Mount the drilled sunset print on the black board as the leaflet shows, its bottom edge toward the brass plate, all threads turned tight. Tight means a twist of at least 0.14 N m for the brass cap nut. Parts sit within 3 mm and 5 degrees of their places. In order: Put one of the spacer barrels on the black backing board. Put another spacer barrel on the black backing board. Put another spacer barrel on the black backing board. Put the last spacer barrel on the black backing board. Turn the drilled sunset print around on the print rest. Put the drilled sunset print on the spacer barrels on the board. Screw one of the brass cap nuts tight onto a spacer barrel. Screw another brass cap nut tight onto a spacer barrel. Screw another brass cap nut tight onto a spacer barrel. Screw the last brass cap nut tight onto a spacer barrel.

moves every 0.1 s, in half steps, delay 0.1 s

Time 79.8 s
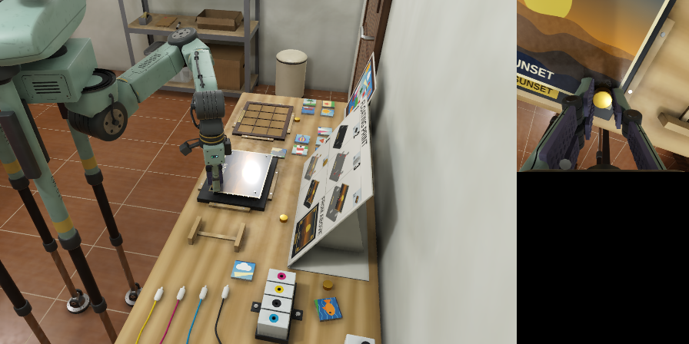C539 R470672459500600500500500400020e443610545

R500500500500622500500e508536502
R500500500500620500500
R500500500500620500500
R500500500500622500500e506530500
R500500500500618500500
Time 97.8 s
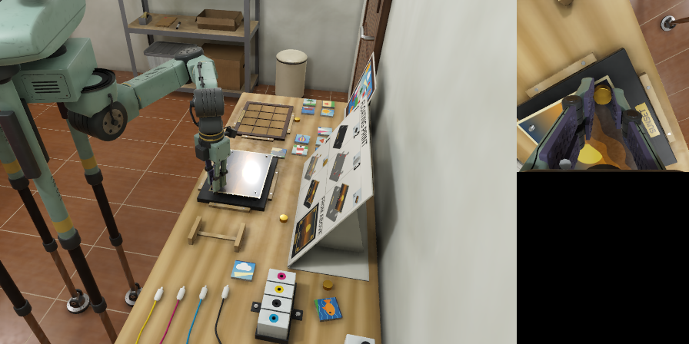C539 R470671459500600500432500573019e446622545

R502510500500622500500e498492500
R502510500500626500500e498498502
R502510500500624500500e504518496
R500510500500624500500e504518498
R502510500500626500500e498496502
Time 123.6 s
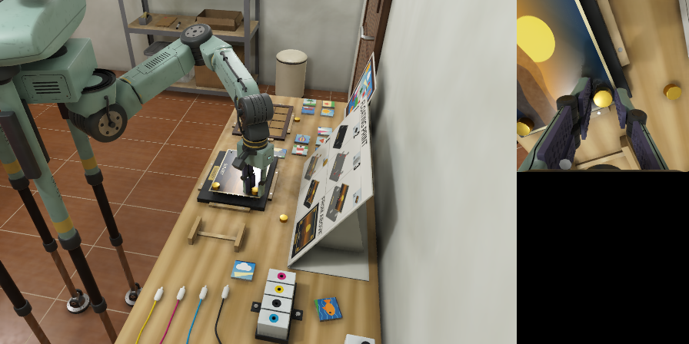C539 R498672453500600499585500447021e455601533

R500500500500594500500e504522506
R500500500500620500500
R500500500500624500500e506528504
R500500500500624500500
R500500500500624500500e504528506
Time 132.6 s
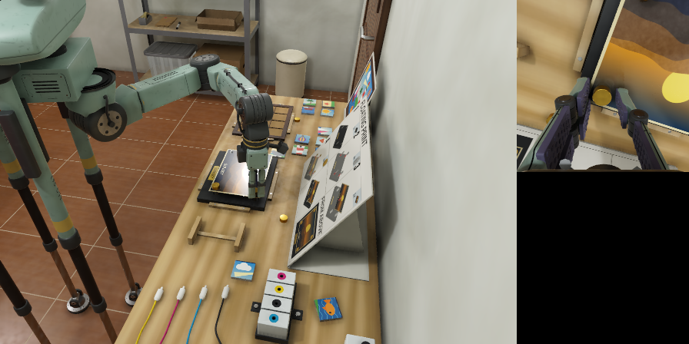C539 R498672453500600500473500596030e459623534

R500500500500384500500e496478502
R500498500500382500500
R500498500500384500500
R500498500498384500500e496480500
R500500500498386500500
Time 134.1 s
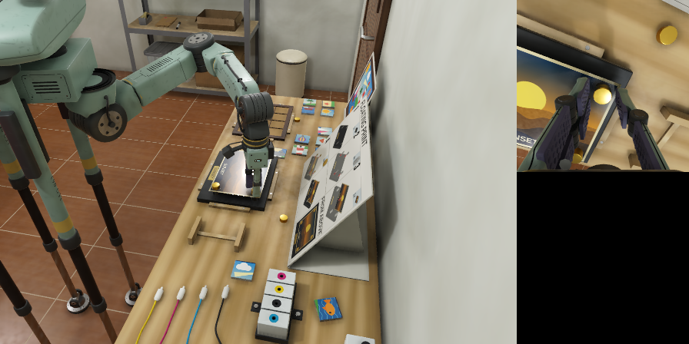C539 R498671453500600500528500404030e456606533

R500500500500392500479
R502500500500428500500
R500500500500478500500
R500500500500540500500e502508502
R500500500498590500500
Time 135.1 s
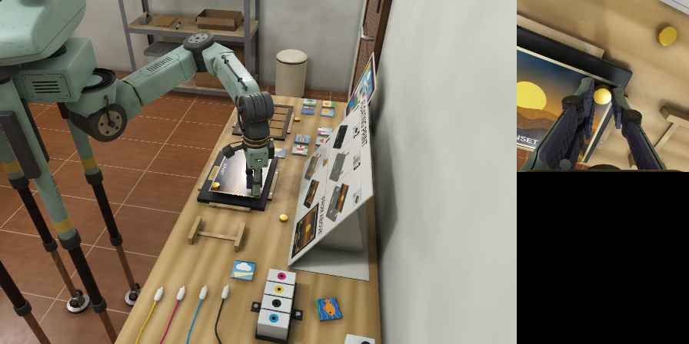C539 R498671453500600500508500400020e457608534

R500500500500618500500
R500500500500618500500e504522502
R500500502500616500500
R500500502500618500500e502520502
R500500502500616500500
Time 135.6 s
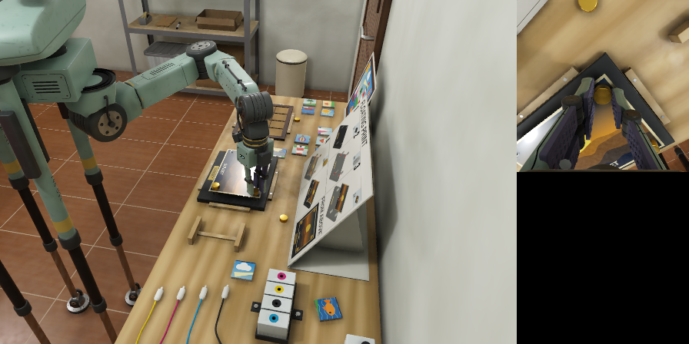C539 R498671453500600500417500445019e458615534

R500500502500618500500e504518498
R500500502500616500500
R500500502500618500500e502516500
R500502502500618500500
R500504502500616498500e500518502
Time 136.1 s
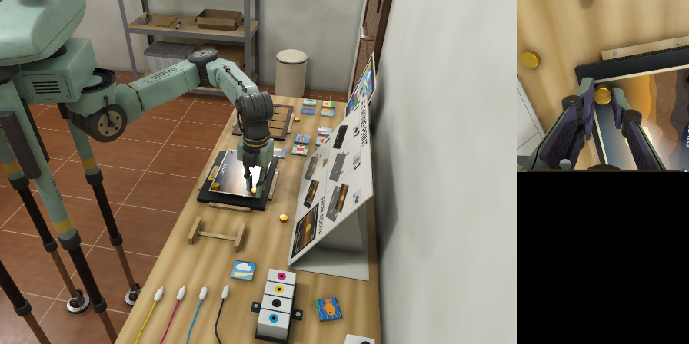C539 R498671453500600500411500546019e459620534

R500506502500616498500
R500508502500616500500e500518502
R502510500500618500500e500516502
R500510500500618500500e500514502
R500508500500618500500e502514500
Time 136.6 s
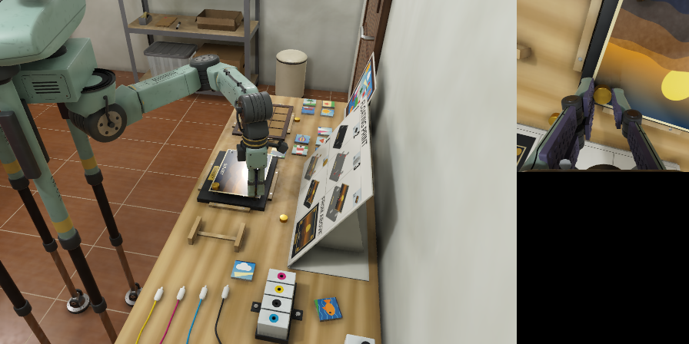C539 R498671453500600500496500600020e459624534

R502508500500618500500e502514498
R500508500500610500500e504514500
R500508500500572500500
hold
hold
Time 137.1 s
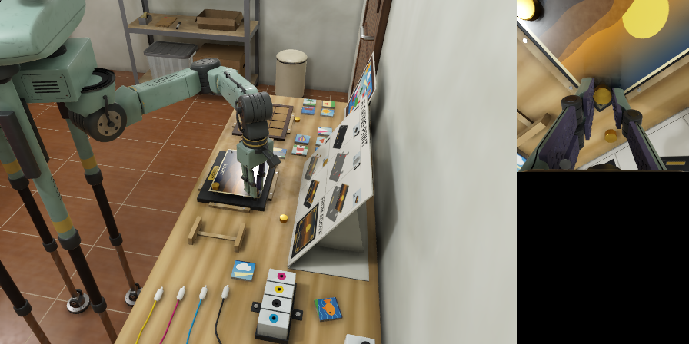C539 R498671453500600499578500562020e459627534

hold
R500508500500502500514
hold
hold
hold
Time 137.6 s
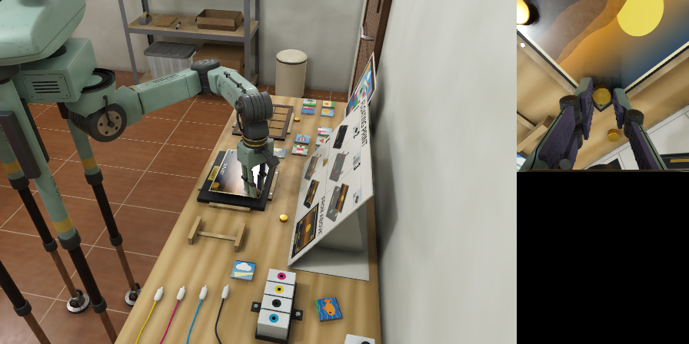C539 R498671453500600499579500561027e459627534

hold
hold
hold
hold
R502470498500488500510
R504444496500472500500e502444494
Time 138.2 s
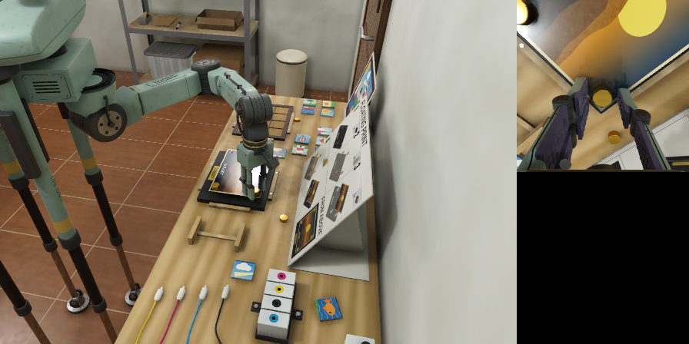C539 R498672453500600500579500562034e459627534

R508456494500448500500e500428492
R512482490500426500500e502446490
R516500488500414502500e508472486
R516502488500414500500e508480486
R514500488500412500500e508482486
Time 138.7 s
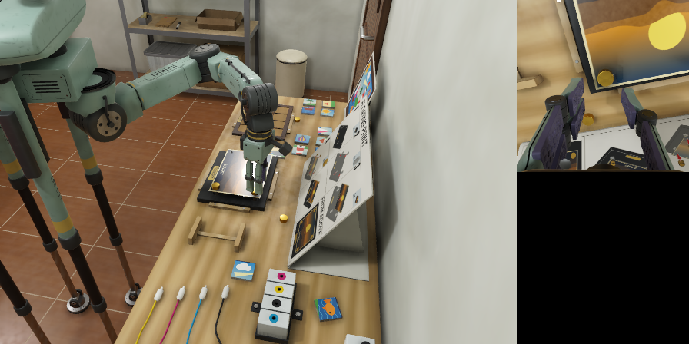C539 R501664451500600500532500595044e460615532

R512500486500412500500e508482486
R514500488500414500500e508484486
R514500488500416500500e506484488
R514500488500412500500e506480486
R514500488500414500500e506480486
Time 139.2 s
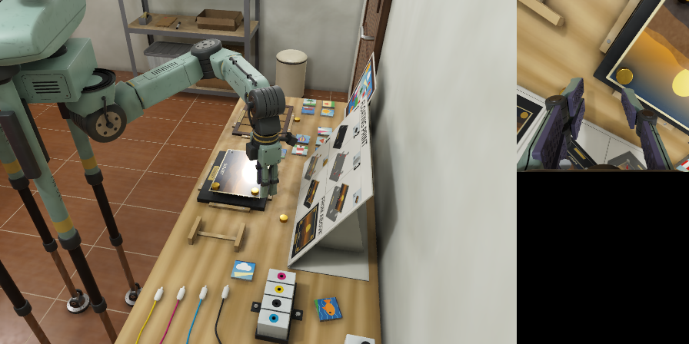C539 R504664448500600500455500589044e463610528

R514500488500414500500e504480488
R514500486500414498500e508492486
R514500486500412500500e510500486
R514500488500412500500e510496484
R514500488500412500500e506484484
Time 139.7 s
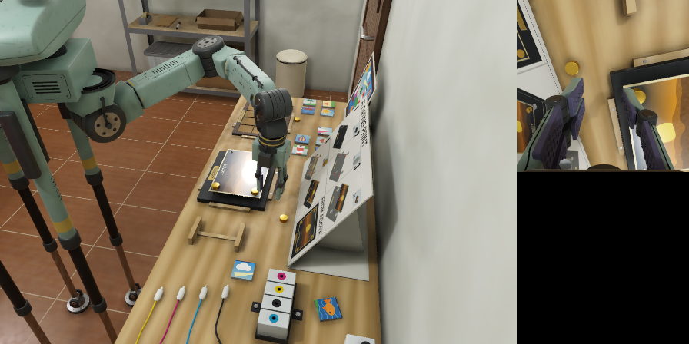C539 R508664444499600500405499531044e465607524

R512500486500414500500e506480482
R514500488500412500500e504478484
R514500488500412500500
R514500488500412500500
R514500486500414498500e504482482
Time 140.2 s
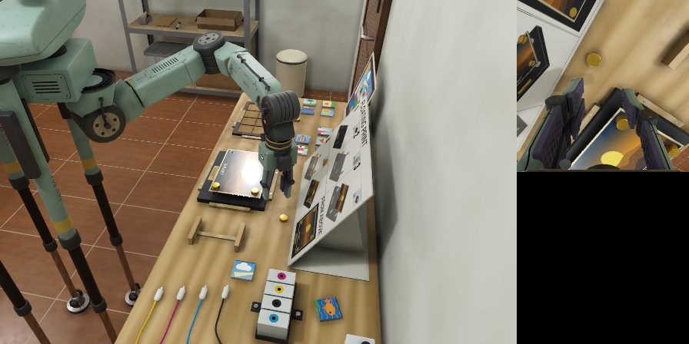C539 R512665441499600500411499454044e466602520

R514500488500412498500e502476482
R514498488500414500500e504478480
R514498488500414500500e508496484
R514502488500416500500e508500486
R512508488500424500500e506496486
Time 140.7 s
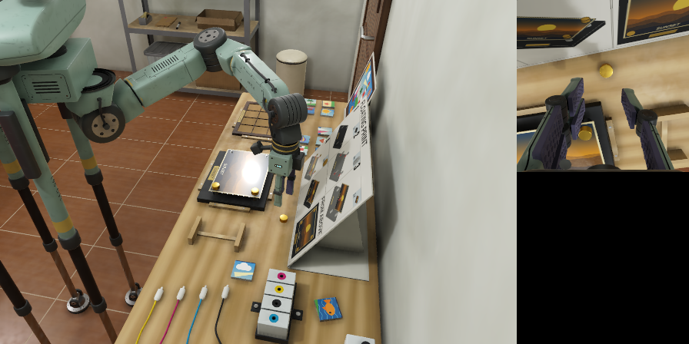C539 R516664438499600500470500404044e468598515

R510514492500438500500e508506490
R506520496500464500500e510526500
R502522498e508532506
R498514498500498498500e504520504
Re500506502
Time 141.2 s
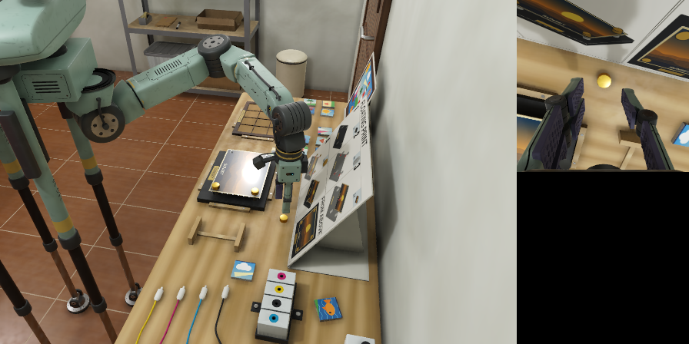C539 R517669437500600500507500400044e470603513

R500500500
hold
hold
hold
R500522498500500500490
R500544498
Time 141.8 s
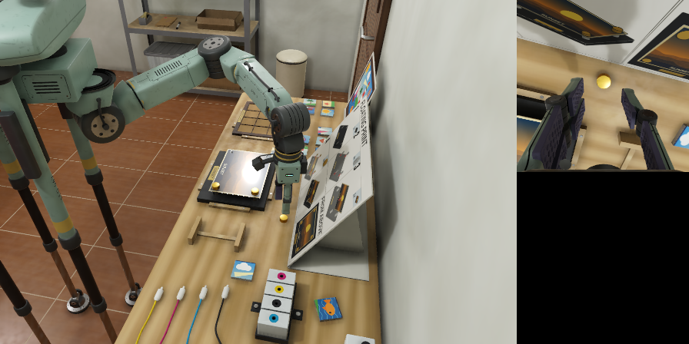C539 R517669437500600500507500400044e470603514

R500554498
R500546498e506518498
R500534500e504512498
R500520500e502508500
Re500504502
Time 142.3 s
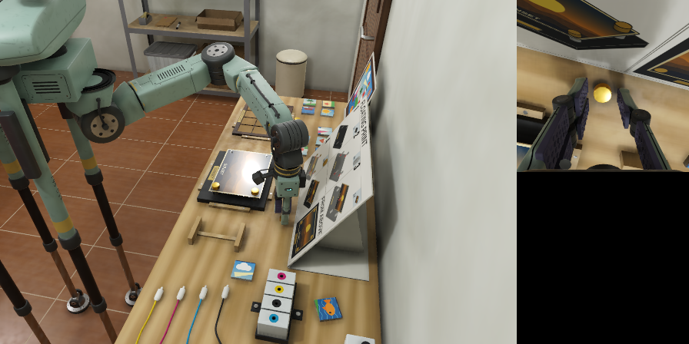C539 R517680436500600500507500400034e472608513

hold
R500500502
R500500502500500500478
R500502500
hold
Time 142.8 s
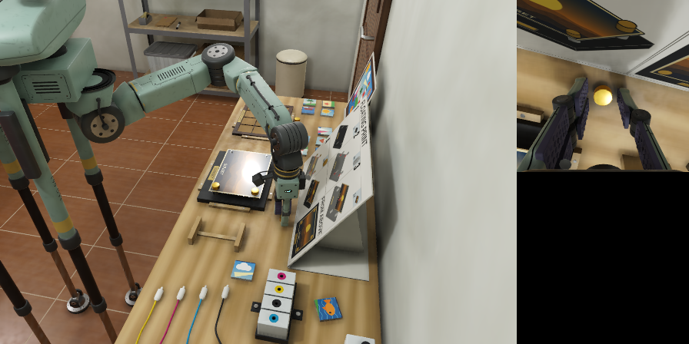C539 R517681436500600500507500400033e472609514

hold
hold
hold
hold
hold
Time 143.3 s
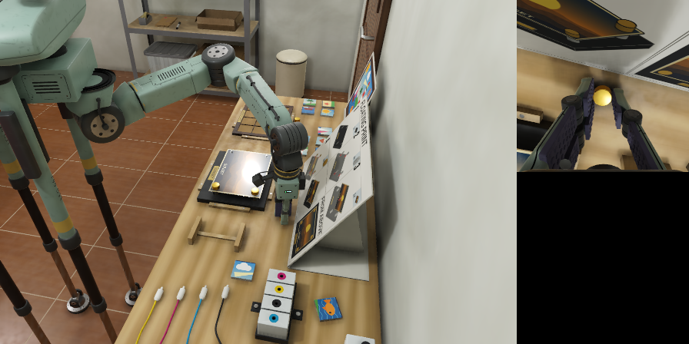C539 R517681436500600500507500400020e472609514

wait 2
R500456500
R500414502500498500500e488456500
R498402514500490500500e482450506
R495420528500476502500e476456517
R491452556500452502500
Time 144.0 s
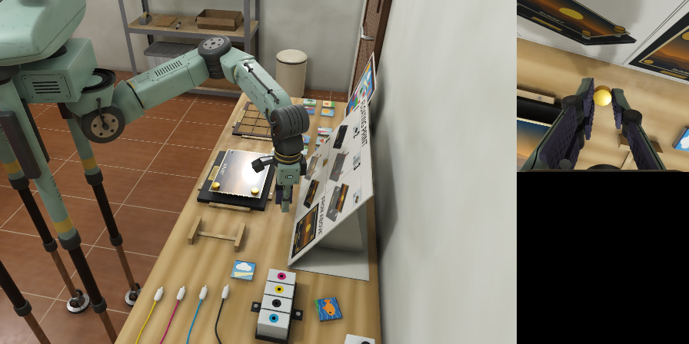C539 R517668437501600500510500400020e470602514

R486480580500432502500e459500561
R482496592500420500500e452512571
R482502596500416500500e444500567
R482500596500416502500e439484559
R482500596500416502500e441500559
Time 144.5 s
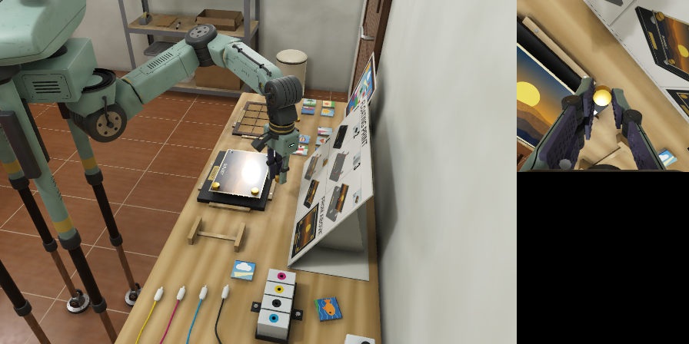C539 R514662457500600500564499423020e458599529

R482500596500418502500e443514557
R482502596502416502500e441506551
R482500596502416500500e437494542
R484498590502420500500e437484534
R486500578500432500500e445482525
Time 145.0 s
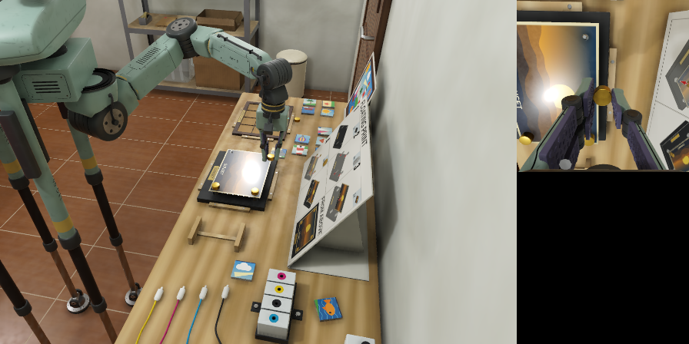C539 R509662482500600499599500490020e442599543

R488500566500442502500
R491500546500460500500
R493500530502476500500
R498500512502490500500
hold
